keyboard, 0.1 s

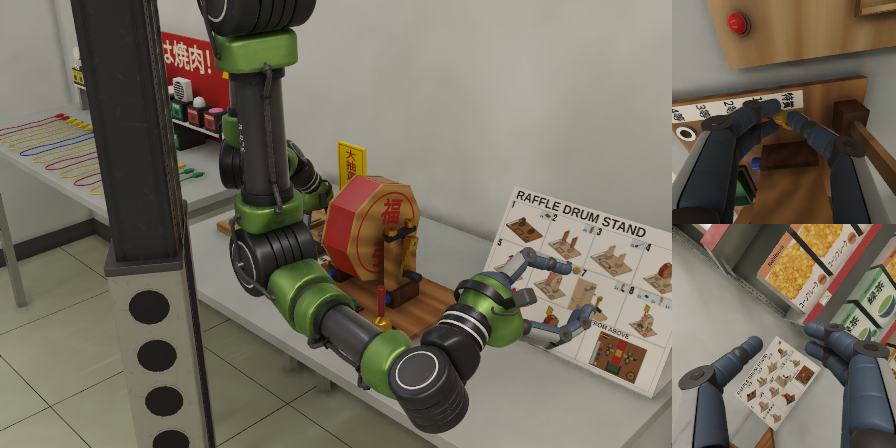R 275 485 811, 92 4 39, 24 71 -66, 42, tips 0 -30 145, 12 29 147, -12 29 147. L -68 832 1674, 3 100 -4, 86 -1 51, 6, tips 0 11 145, 12 -12 146, -12 -11 146. Base. Camera 905, -1 43 90, 100 3 0

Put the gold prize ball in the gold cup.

R> x1 L> d5 f5 s3 e1 x6
